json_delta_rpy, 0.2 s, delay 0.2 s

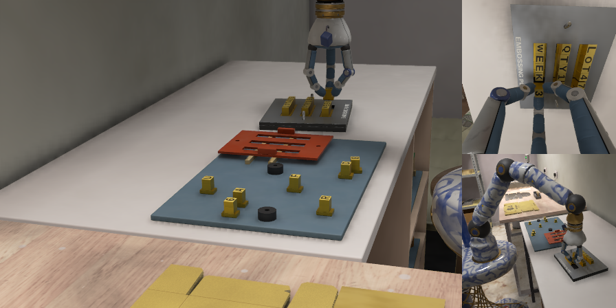R 468 -276 56, 0 3 -100, 93 -38 -1, 12, tips 0 -15 146, 13 7 146, -11 6 144. Base. Camera 165 1185 395, 32 -90 -31, -94 -33 -3

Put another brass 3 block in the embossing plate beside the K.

{"arm": {"position": {"x": -0.6, "y": 0.3, "z": -6.9}, "grip": 0.00}}
